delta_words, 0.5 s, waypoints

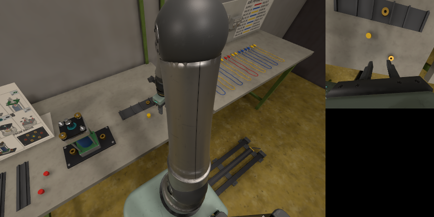R 6 573 457, -1 100 0, 64 0 77, 39. Base. Camera 679, 0 78 63, 100 0 0

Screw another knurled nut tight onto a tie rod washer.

R right 47 down 53 away 24 ccw 13 B500500500
